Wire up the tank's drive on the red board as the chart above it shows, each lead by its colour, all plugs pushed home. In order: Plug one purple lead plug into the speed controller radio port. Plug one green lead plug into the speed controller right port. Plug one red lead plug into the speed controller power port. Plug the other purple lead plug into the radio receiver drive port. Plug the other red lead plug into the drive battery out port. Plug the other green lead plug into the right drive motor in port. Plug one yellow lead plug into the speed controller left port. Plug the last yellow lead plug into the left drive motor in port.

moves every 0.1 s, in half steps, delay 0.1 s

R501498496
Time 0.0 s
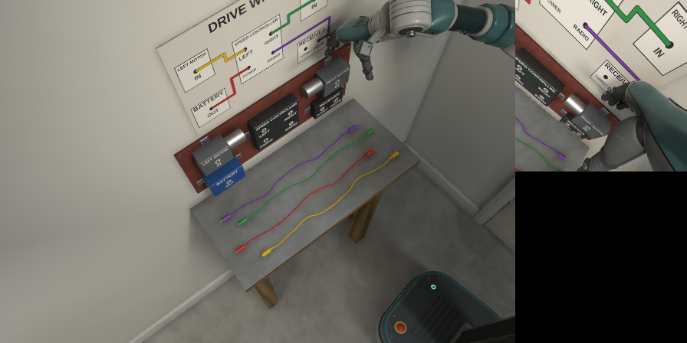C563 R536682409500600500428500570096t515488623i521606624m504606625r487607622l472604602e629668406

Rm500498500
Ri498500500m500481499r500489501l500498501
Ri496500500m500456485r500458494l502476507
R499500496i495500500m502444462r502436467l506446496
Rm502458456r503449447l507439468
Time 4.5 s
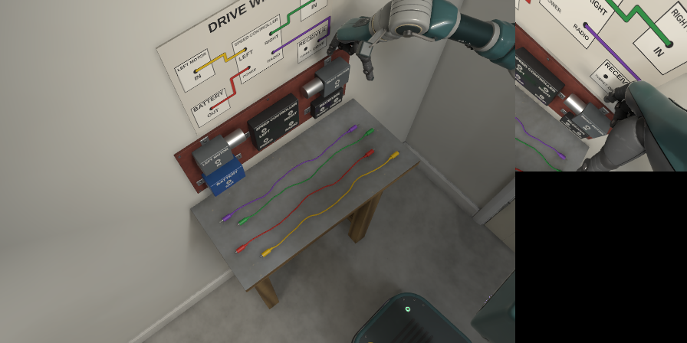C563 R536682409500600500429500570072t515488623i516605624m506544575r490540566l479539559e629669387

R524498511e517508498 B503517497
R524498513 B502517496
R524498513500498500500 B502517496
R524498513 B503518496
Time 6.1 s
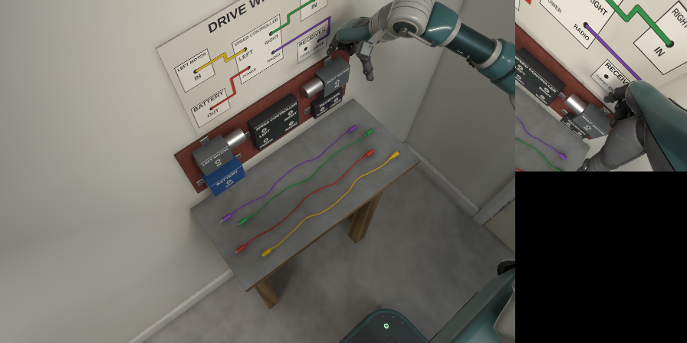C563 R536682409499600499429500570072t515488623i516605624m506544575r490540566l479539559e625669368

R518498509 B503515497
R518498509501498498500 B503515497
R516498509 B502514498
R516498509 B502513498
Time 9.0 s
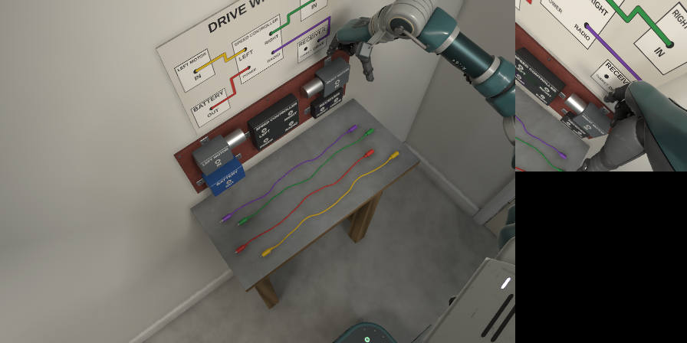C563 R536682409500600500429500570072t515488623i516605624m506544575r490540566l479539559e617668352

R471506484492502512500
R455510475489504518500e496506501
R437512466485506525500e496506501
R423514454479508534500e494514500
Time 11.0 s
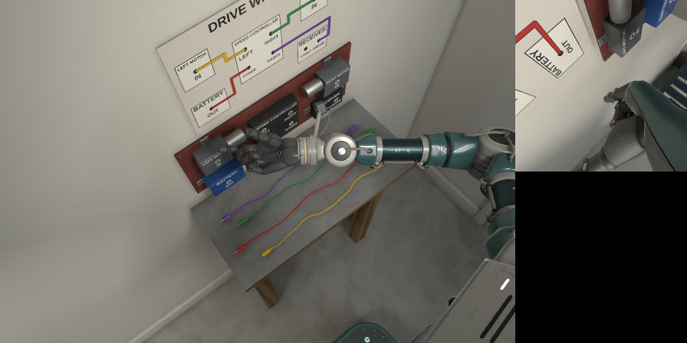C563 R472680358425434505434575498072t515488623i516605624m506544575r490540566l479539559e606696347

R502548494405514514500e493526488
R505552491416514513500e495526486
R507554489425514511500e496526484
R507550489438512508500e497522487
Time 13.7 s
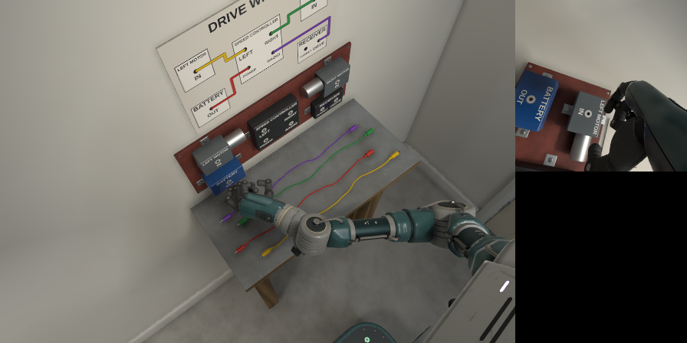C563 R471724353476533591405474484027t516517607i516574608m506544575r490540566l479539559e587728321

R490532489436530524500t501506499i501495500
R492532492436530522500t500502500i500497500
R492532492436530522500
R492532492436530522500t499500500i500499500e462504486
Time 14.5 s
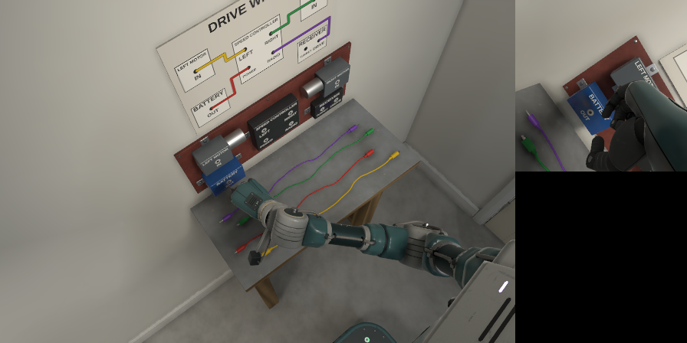C563 R468741349484593532427467560014t517525606i518565607m506544573r490540566l479539559e573732314

R491538494436530524500t501501500i500502500m500500501l500500501e494492509
R489538495436530522500e497492510
R488544499436530522500i499502501r500499500e497496505
R487548501440528521500e499500502
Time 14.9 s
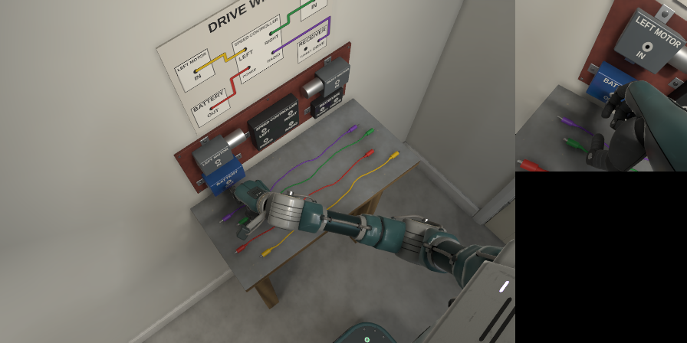C563 R465750346471595491447492585014t518527606i518567607m506544574r490541566l478539560e572731316

R487548503458520516500e502496509
R488542507477510508500e498496508
R493524504e495498503
R498508499
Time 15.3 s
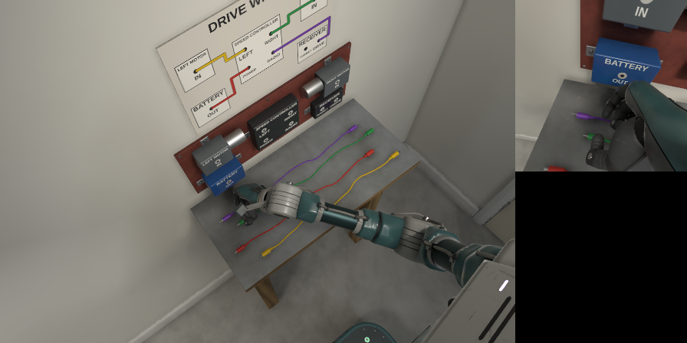C563 R463759347462589474456508589014t518527606i517568608m506544574r490540566l478539560e572730316

hold
hold
hold
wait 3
R489522503496502499500t500501500i501498499e488494507
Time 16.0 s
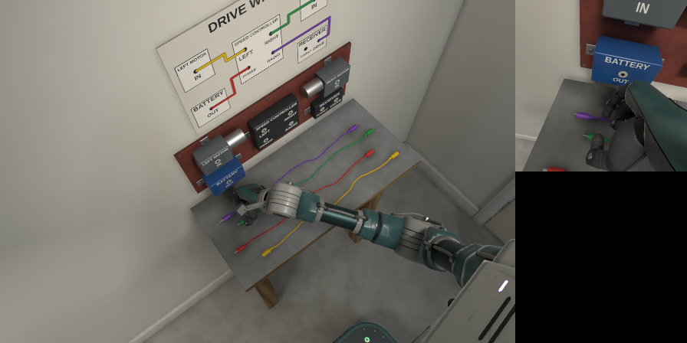C563 R463759347462589474456507589014t518527606i517568608m506544574r490540566l478539560e572730316

R477544510495504497500t500506499i501494498m500500498r500501498l501500498e478484519
R464556517493504496500t500502500i500498499m501500500r500501500l501500500e462480517
R461560521493504496500t500506498i500494498m500500498r500500498l500500498e453484506
R466562520494502498500t500498501i500502501m500500501r500500501l500500501
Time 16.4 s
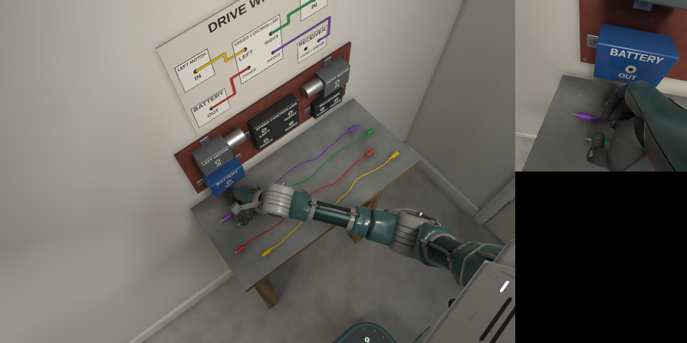C563 R457769350464588471458513590009t518530606i518564607m507544573r490541565l479539559e565727319

R474556520t500498501
R484544514
R494528507m500500501
R498514499
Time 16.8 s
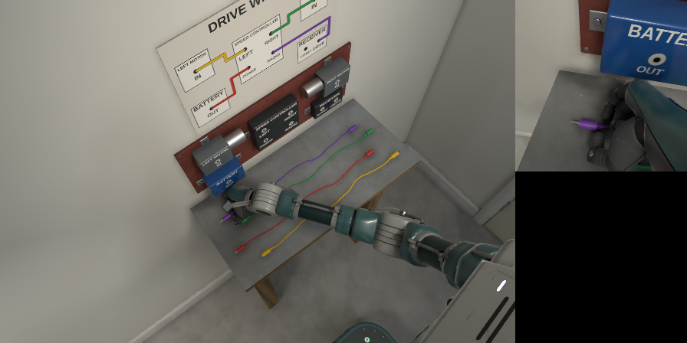C563 R452780354464588469458515590011t518529606i518566608m506544574r490540566l479539560e559726318

hold
hold
R501502498t499503500i499498501
Rt500505500i500496501
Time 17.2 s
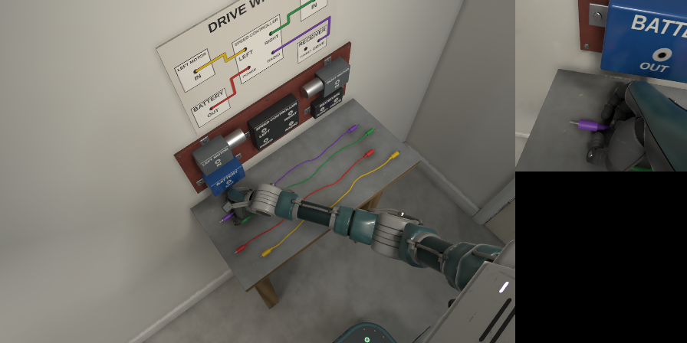C563 R452780354464588469458514590011t518528607i518565607m506543574r490540566l479539560e558725318

Ri500496501
R503504497i500495501
R503506497t499502500i500495500
Rt499502500i501495500
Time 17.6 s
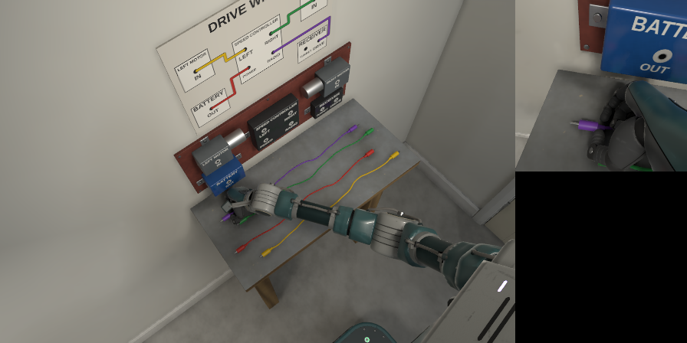C563 R452780354464588469458514590004t519533607i518560608m506543574r490540566l479539560e558725318

R503506495501500498500t499502500i501495500
Rt499503500i500496501
R502504494t499503500i500496501
Rt500501498i500499499m500500499r500500499
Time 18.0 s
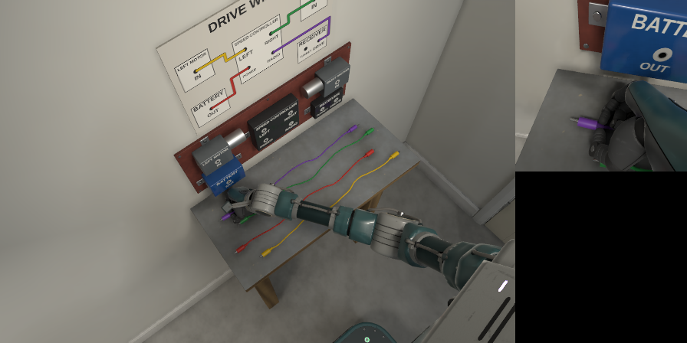C563 R452781354464588470459514590000t518535607i519555608m506543574r490540566l479539560e558725318

R504496493t501506496i501495497m500500497r500500497l500500498
R507486489t501509495i501492496l501500497
R508472486t501506497i501494497m500500497r500500497
R509470484t501504498i501496498m500500497r500500497l501501497
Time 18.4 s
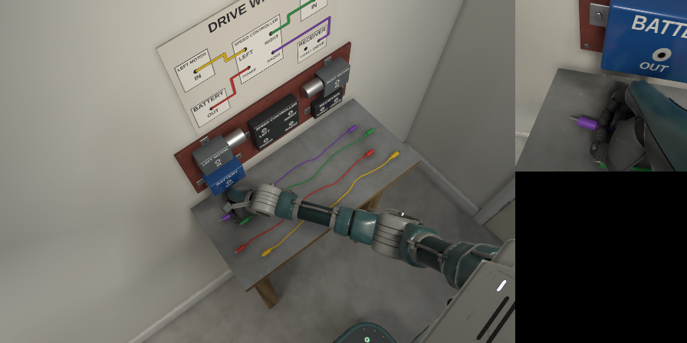C563 R453779353464588470459514590000t518536606i519553608m506543572r490540564l479539557e560726318

R505480489t500504499m500500497r500500497
Ri500497499m500500497r500500497l500500498
Rm500500497r500501497l500500498
R499498498i501496498m500500497
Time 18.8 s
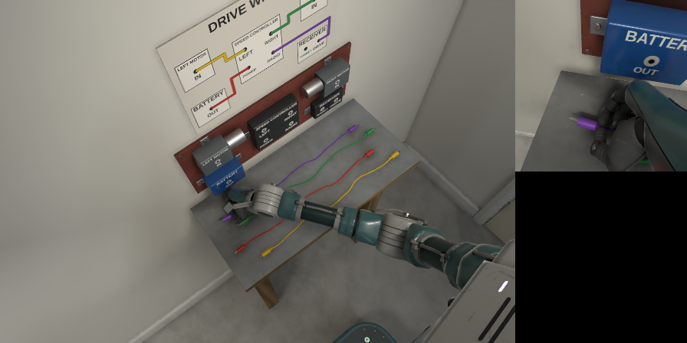C563 R454776352464588470459514590000t517536607i519553608m507544568r490540561l479540555e561727318

hold
Rt501504498m500501499r499501499l500501499
hold
R501498496
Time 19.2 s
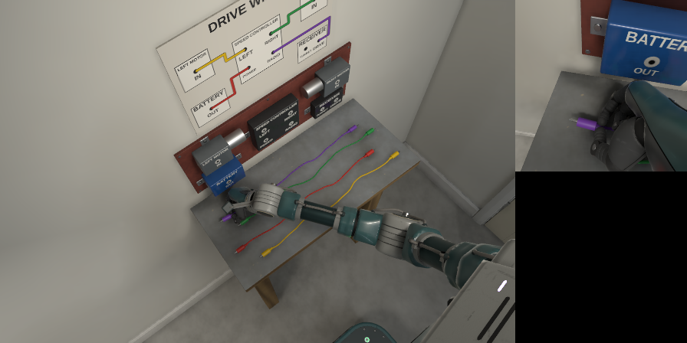C563 R454775352464588469459514590000t517536607i519553608m507544565r490541558l478541553e561727318

hold
hold
R499498498
hold
R512486493500502500500
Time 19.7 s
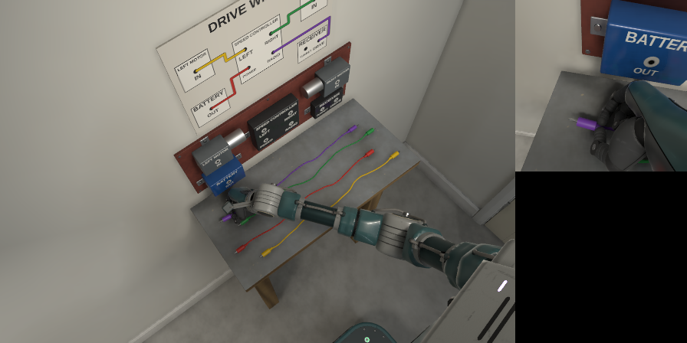C563 R454775352464588469459514590000t517536607i520553608m507545565r490542558l478541553e561727318

R538464483496506501500
R568446487487520503500
R594436505476542506500e576518494
R607434525466558510500t501506497i501495497m500500499r500501499
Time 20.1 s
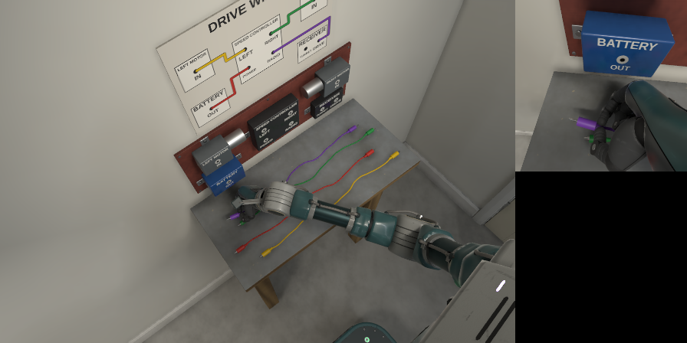C563 R467765351457584468473522594000t517536607i520553608m507545565r490542558l478541553e574730317

R609438540462566510500i501494497m500500498l500501499
R605444547458570511500t501507496i501493496r500501498
R599450554458570511500t501508496l500501499
R597454561458570509500t501509495i501492495
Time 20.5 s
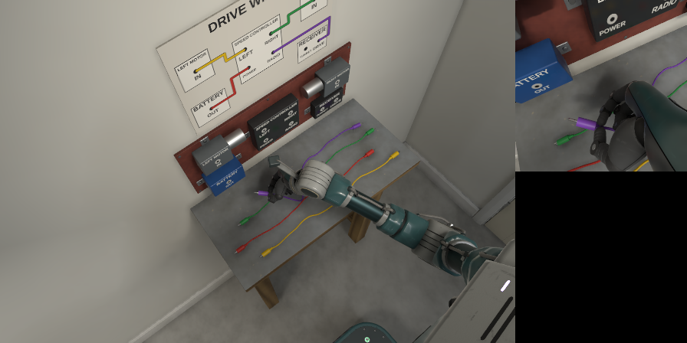C563 R488752362435571473517549586000t517536607i520553608m507545564r490543556l478542552e584733313

R595454571456572509500m500501499e511496507
R588458582458570511500e499490520
R578462594462564510500i497492495
R554474591471550507500
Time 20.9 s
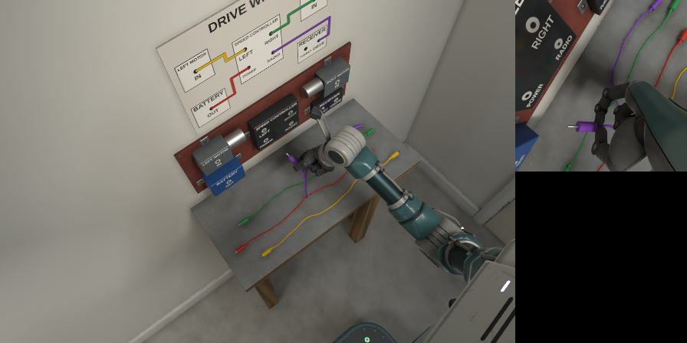C563 R507743380420559490547573550000t516537606i523552607m507546563r490543556l478542551e585732316

R518488577484528504500
R499498551494510500500
R497500520
R499498502t502507496i501493496l501500499
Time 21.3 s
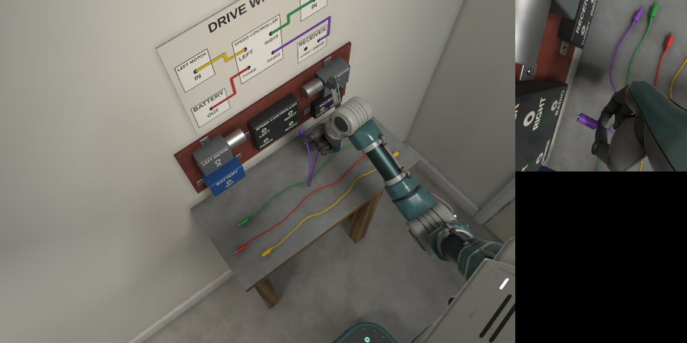C563 R509742392418557495552577537000t516537606i519552608m507546563r490543556l478542551e580728322

Rt502505498i501495498
R501498496502502501500t502504498i501496498m500499501l501499500
Rr500500501l500499501
Rm500499502
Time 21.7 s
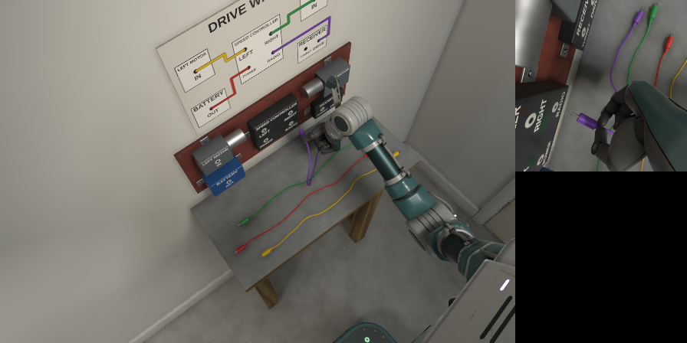C563 R509742392418557496552577538000t517537607i519552608m507545563r490543556l478541551e580728322

hold
R499500498500498500500
R495504505491488494500
R489506511481476487500
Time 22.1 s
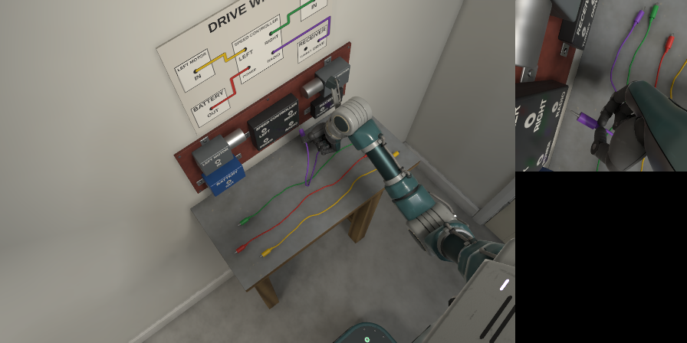C563 R509742392418558495552577538000t517537607i519552608m507544565r490543557l478541552e580728322

R485506517481474485500t501505497r500500501l501500501
R487504517488482491500
R493500511493492494500t501505498
R499496502499498498500
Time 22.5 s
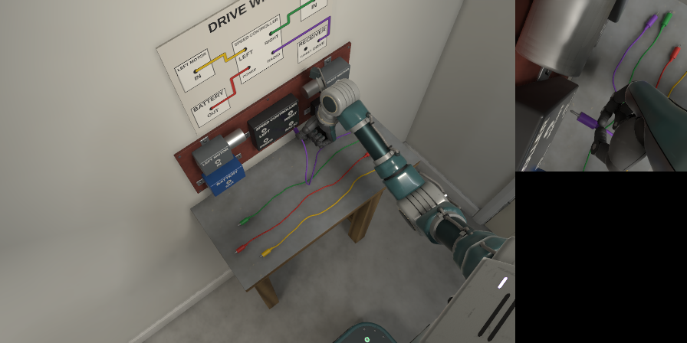C563 R506744396426563475553577537000t517537607i519552608m507544565r490543558l478541553e574719332

hold
hold
R496500499
R494500500
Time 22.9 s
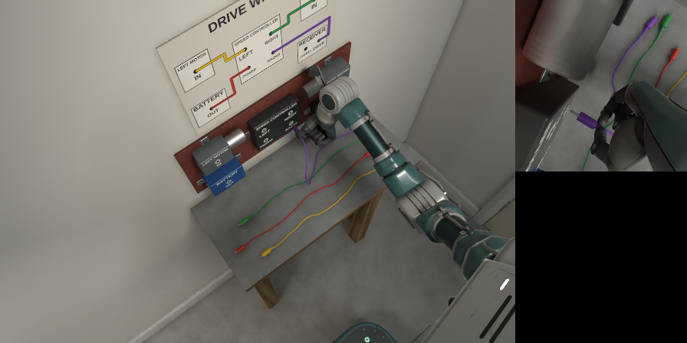C563 R506744396426563475553576537000t517537607i519552608m507544565r490543558l478541553e574719332

R494498500
R496498501
R498496501
R499496502
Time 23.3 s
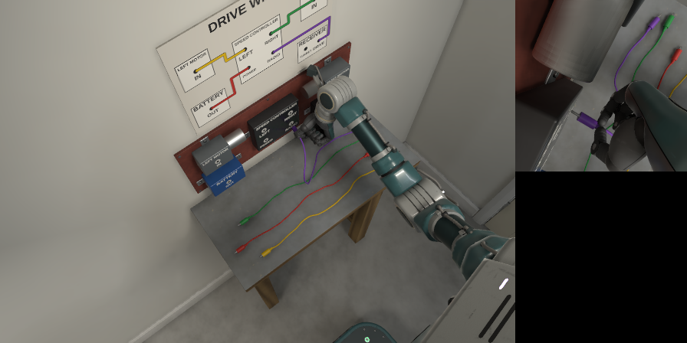C563 R505744397426563475553576537000t517537607i519552608m507544565r490543558l478541553e573718333

R501496502
R501496502
R501494502
R501494504t502506497i501494497r500500499l500500499
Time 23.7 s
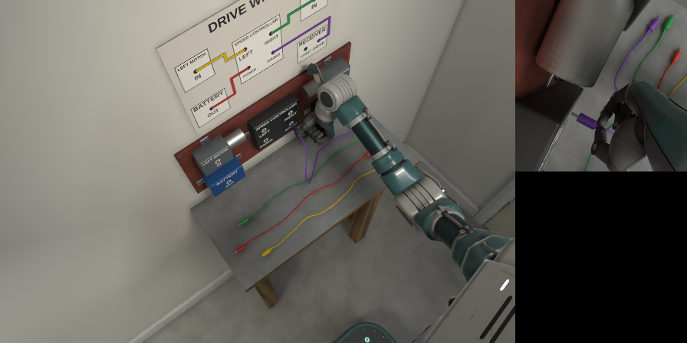C563 R505743397426563475553576537000t517537607i519552609m507544565r490543558l478541553e573717333

R501494504t502507496i501494496m500500499
Rt502508496i501493495r500500498
R499496502i501492495m500501498l500501499
Rt502509495i502491494r500501499
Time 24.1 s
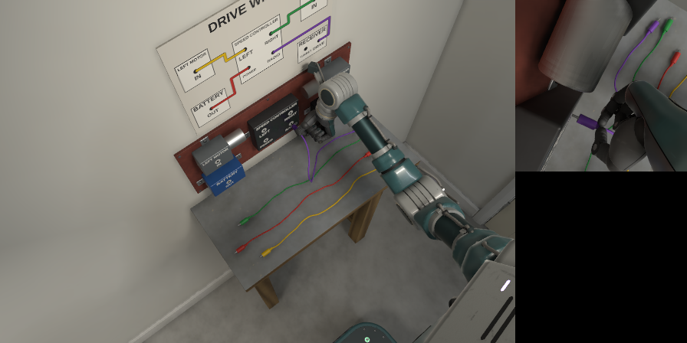C563 R506743398426563475553576537000t516537607i519552609m507544564r490542557l478541552e573717334

hold
hold
R498496501498500499500
R495496503t503513493i503488492
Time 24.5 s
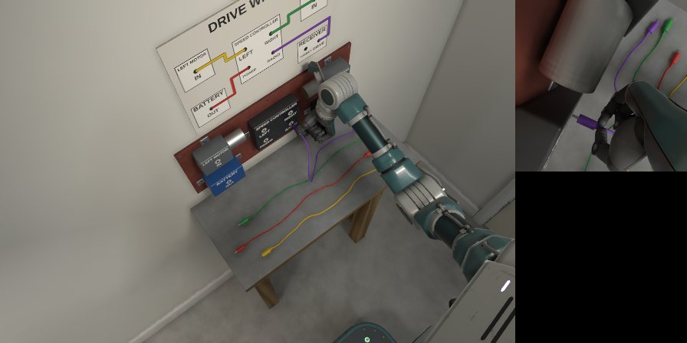C563 R506743398427563474553577537000t516537607i519552609m507545563r490543556l478542551e573716334

R492496506499498498500t503514492
R492496506i503487491
R492494508
R491496510
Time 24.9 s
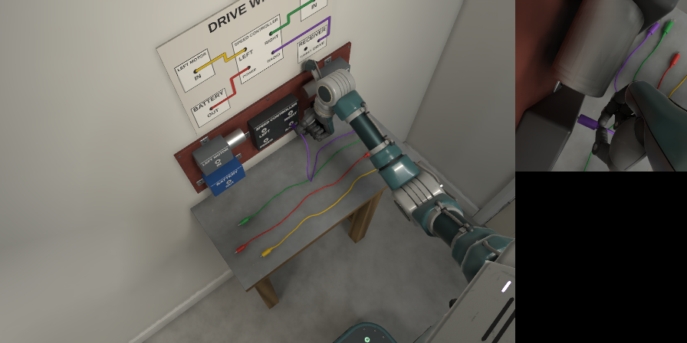C563 R505743399428564473554576536000t515537607i519553609m507545563r490543556l478542551e571714336

R491496512
R489496511501502502500
hold
hold
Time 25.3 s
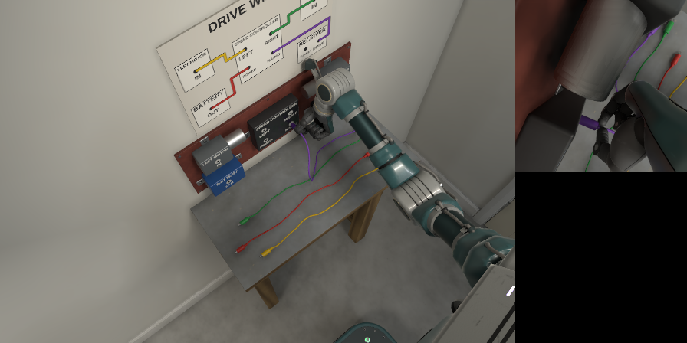C563 R505742400427563473554577536000t514538606i519553609m507545563r490543556l478542551e570714336

R495496503502500501500
R499498496
R502498492
hold
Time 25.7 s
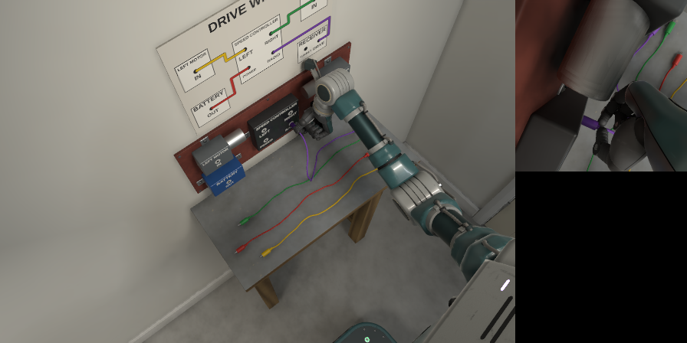C563 R504743400427563474553576536000t515538607i519553609m507545563r490543556l478542551e571715336

R499496498
R498496501t503510495i502490494
R495496503t503509496i502491495r500500499
R494496507t503510495i502490494
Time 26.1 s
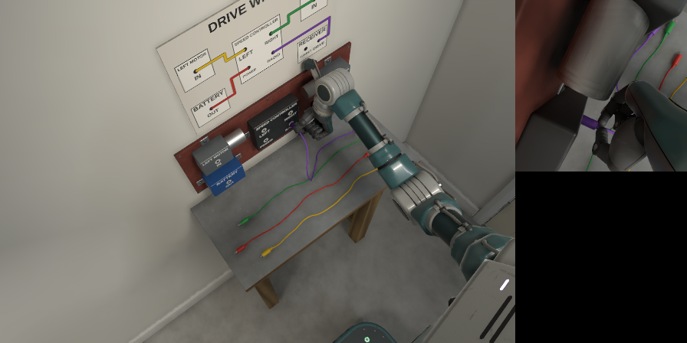C563 R504742400427563474553576536000t515538607i519553609m507545563r490543556l478542551e571714336

R492496506t503511494i502489493
R492494506t504513493i503488492
R494494507t504514492i503486490
hold
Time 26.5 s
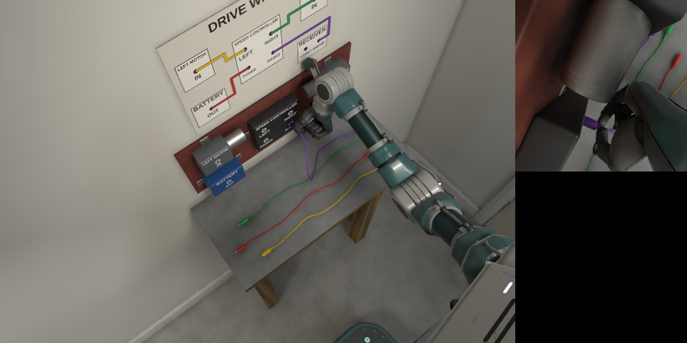C563 R504742401427563473554576536000t515538607i519553609m507545563r490543556l478542551e570713336

R495494505
R493494504
R493496502
R493498502
R495500505
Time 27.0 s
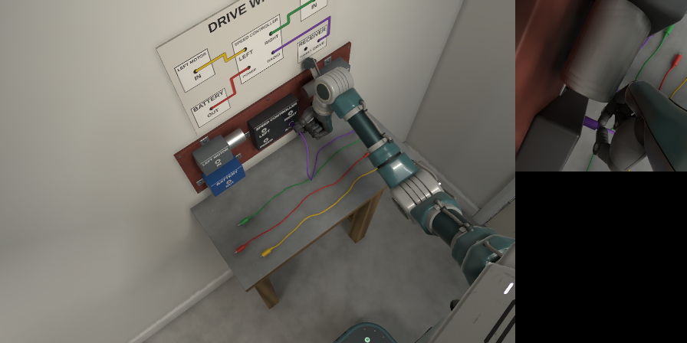C563 R504742401427563474554576536000t515538607i519553609m507545563r490543556l478542551e570713336

hold
R495498505
R495496505
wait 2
R496498501
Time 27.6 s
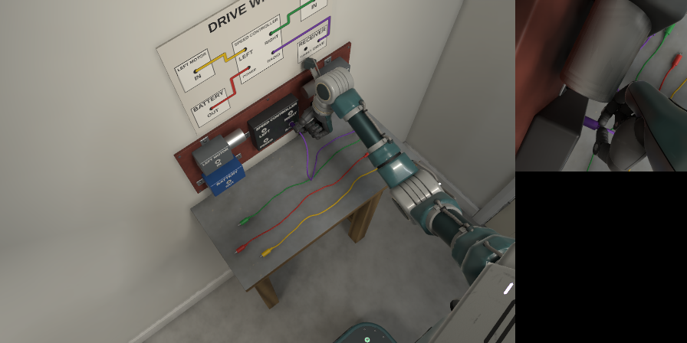C563 R504742401427563474554576536000t515538607i519553609m507545563r490543556l478542551e570713336

R497500497
R499500496
Ri503487491
Rt504509495i502493494m500500502r500499502l500499501
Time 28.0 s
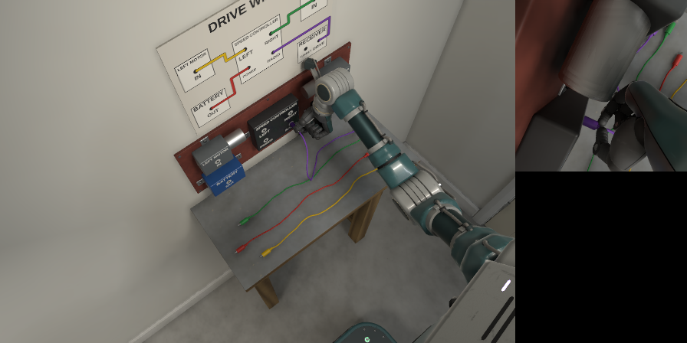C563 R504742401427563474553576536000t515538607i519553609m507545563r490543556l478542551e570714336

Rt503499498i500504497m500499506r500498506l501498505
Rt502492500i498512499m500500508r500499506
R500498500t501490501i497513499m500498508r500498508
R508492502t500490502m500499506r500499505l500500502
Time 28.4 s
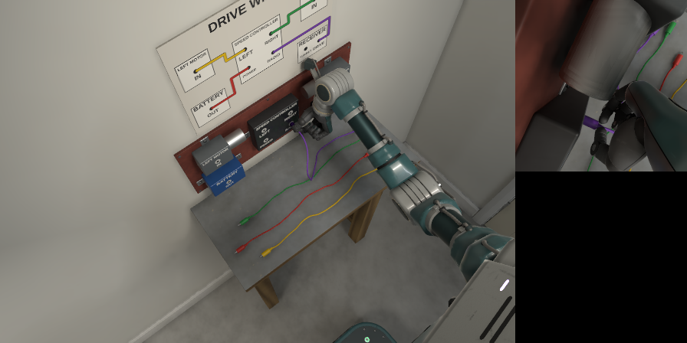C563 R504742401427563474553576536003t517534606i518560607m507545569r490541561l478540555e570714336

R518482496t501494501i500503500m500500502r500499503l500500502
R531482469t501499499m500500502r500500502
R536488437502498501500t500501499r500500501l500500502
R511502406508486500500e544550454
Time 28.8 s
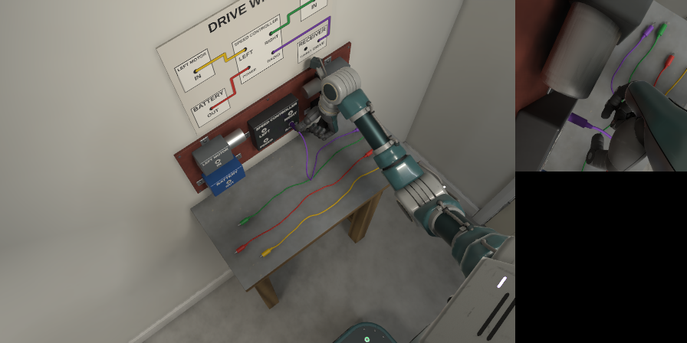C563 R510740395427563474553576537012t518527606i518566607m507543574r490540566l478540558e576719333

R480514391518472503500
R452528394528456503500l501499501
R438536407538442504500
R434538422542436505500
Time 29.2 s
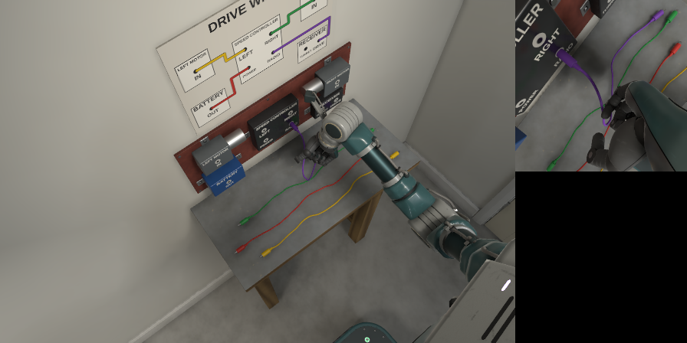C563 R502745374435568467536567565012t517528606i518566607m507543574r490540566l479539559e583728322

R435538433544436506500
R436538439544436508500
R435542443544438508500
R433544449544438508500e509502496
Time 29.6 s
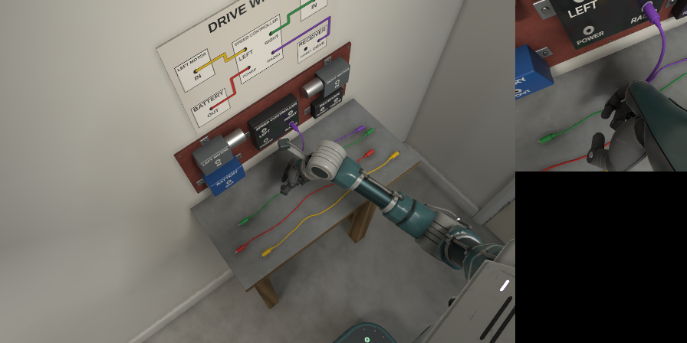C563 R489754360448577462495541591012t517528606i518566607m507543574r490540566l479539559e586731317

R432550453544438506500
R430556460544438506500
R433562465544440508500
R449560480536452505500
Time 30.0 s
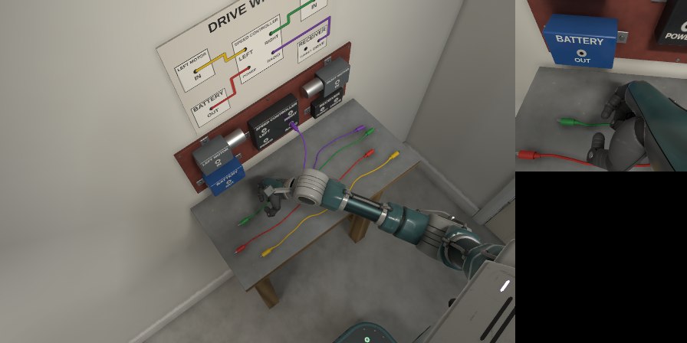C563 R475766352462586468451511587012t517528606i518566607m507543574r490540566l479539559e584731317

R466552495524468504500
R483530502512484503500
hold
R502498501502500501500
